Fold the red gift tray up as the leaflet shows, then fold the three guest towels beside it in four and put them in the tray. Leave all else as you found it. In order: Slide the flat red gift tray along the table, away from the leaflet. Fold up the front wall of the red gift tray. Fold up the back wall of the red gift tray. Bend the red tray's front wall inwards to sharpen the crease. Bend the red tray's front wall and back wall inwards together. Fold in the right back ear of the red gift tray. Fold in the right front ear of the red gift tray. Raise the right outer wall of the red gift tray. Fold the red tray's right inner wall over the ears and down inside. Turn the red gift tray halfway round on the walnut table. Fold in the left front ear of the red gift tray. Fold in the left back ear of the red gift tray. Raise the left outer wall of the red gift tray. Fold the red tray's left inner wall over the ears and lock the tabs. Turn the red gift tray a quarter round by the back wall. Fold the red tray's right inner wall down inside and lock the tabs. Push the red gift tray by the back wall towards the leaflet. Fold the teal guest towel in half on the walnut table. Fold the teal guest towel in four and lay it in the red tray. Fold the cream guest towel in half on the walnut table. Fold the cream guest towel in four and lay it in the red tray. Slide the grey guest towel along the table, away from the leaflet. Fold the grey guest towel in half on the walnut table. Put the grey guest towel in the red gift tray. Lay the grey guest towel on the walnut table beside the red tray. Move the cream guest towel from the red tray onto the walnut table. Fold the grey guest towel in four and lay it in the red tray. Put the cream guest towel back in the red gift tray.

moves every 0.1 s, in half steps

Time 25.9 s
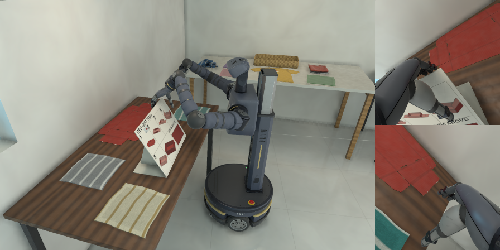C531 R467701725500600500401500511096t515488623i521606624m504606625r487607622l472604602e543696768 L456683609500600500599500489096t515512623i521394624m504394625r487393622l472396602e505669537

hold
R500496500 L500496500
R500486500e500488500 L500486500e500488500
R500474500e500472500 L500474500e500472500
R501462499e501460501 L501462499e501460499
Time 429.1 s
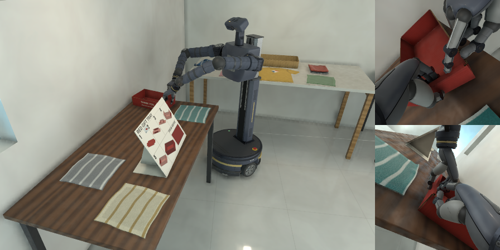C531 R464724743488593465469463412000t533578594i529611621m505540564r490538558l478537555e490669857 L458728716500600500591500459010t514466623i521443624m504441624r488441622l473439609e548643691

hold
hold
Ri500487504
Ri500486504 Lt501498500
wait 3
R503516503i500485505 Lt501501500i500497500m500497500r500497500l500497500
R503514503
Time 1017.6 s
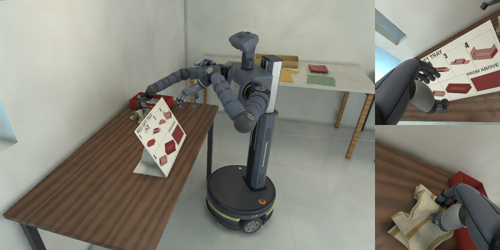C531 R412722669497600503426496567011t515537623i521563625m504564625r488559622l473561609e488667709 L494660562486599500599514502052t515487624i521420625m504420625r487420622l472418610e557651497

hold
hold
hold
hold
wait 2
R500472500
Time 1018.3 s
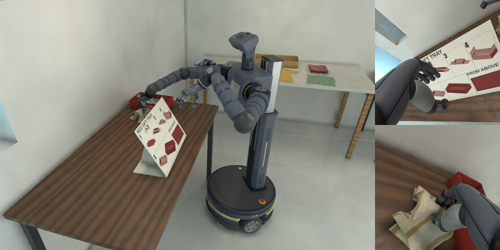C531 R412721669497600503426496567011t515537623i520562625m504563625r488559622l473560609e488666709 L494660562486599500599514502052t515487624i521420625m504420625r487420622l472418610e557652497

R500444500
R501432499
R503434500
R506432503500498500500
R508430506500494500500
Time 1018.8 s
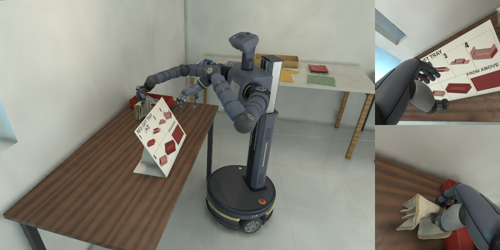C531 R413705669497600503426496567011t515537623i520562625m504563625r488559622l473560609e488660711 L494660562486599500599514502052t515487624i521420625m504420625r487420622l472418610e557652497

R517430512500492500500e509464527
R526432519500492500500
R534448525500492500500
R540468528499490499500
R548480534499488499500
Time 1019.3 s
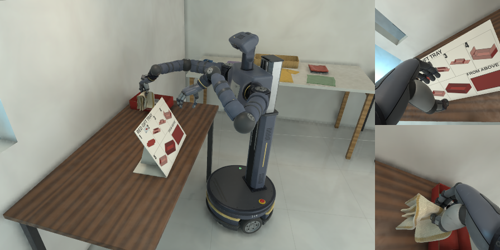C531 R420690674497600502421496561011t515537623i520562625m504563625r488559622l473560609e492653721 L494660562486599500599514502052t515487624i521420625m504420625r487420622l472418610e557652497

R558484539500486500500
R566488545500486500500
R573492549500486500500
R573494549500486497500e564498572
R570494546500488497500e563494562
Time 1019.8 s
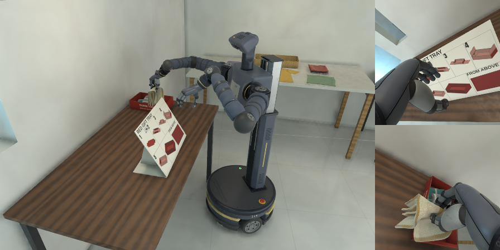C531 R438687687496600502413496550011t516537623i520562625m504563625r488559622l473560609e506653739 L494660562486599500599514502052t515487624i521420625m504420625r487420622l472418610e557652497

R564498542500488500500e564498558
R558500539500488500500
R557502537500490497500
R552506536500492497500
R551508534500492500500
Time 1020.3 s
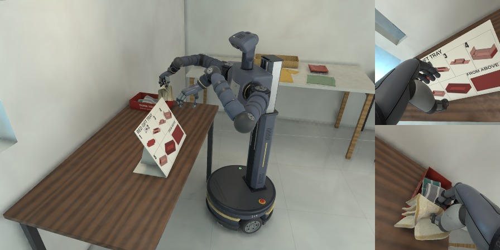C531 R453687697497600502409496541010t516537623i520562625m504563625r488559622l473560609e523653752 L494660562486599500599514502052t515487624i521420625m504420625r487420622l472418610e557651497

R550510533500490500500
R548514531499490499500
R543514528499492499500
R525508518500494500500
R508502506
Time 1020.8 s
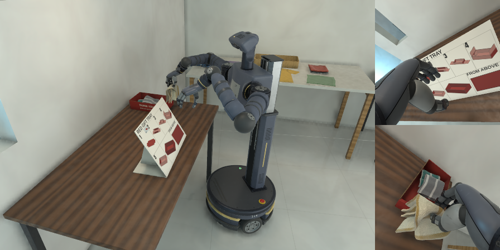C531 R465690705496600501406496534010t516537623i520562625m504563625r488559622l473560609e539654760 L494660562486599500599514502052t515487624i521420625m504420625r487420622l472418610e557651497

hold
hold
hold
hold
hold
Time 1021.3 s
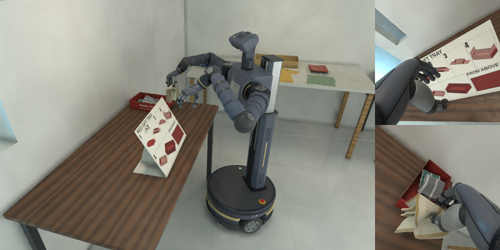C531 R465690705496600501406496534010t516537623i520562625m504563625r488559622l473560609e539654760 L494660562486599500599514502052t515487624i521420625m504420625r487420622l472418610e557651497

hold
hold
R500500500
hold
hold
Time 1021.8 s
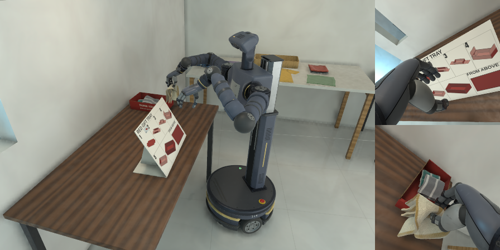C531 R464690705496600501406496534010t516537623i520562625m504563625r488559622l473560609e539654760 L494660562486599500599514502052t515487624i521420625m504420625r487420622l472418610e557651497

hold
hold
hold
hold
hold
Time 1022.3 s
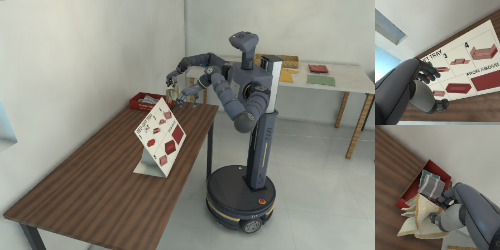C531 R464690705496600501406496534010t516537623i520562625m504563625r488559622l473560609e539654760 L494660562486599500599514502052t515487624i521420625m504420625r487420622l472418610e557651497

hold
hold
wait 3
R493518507500500497500
R485538511499500496500
R480544513497500494500
